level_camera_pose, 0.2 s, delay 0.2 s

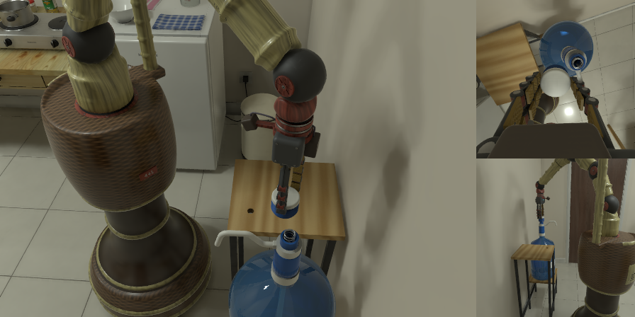R 89 595 523, 0 100 0, -33 0 -94, 55. Base. Camera 853, -1 69 73, 100 1 0
R522649381500600500467500406055 B500500500

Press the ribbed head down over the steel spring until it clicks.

R524647366499600500467500406049
